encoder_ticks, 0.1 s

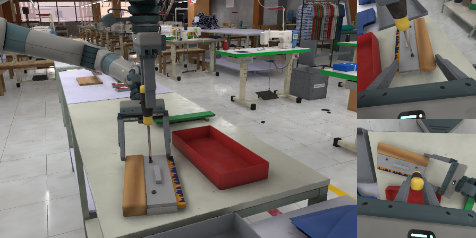R joints 113 44 -109 111 -76 82 68, 561 -233 190, 0 -1 -100, 7 100 -1, 31. L joints 73 14 -91 89 -77 42 -41, 551 -202 36, -15 -75 -64, -98 20 -1, 111. Torso joints 706. Base. Camera 384 -969 389, 31 90 -31, 94 -33 -2
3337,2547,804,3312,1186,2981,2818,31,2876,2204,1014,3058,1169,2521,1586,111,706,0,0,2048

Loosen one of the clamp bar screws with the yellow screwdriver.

3309,2556,838,3318,1170,2994,2388,0,2876,2203,1014,3057,1170,2522,1586,107,707,0,0,2048
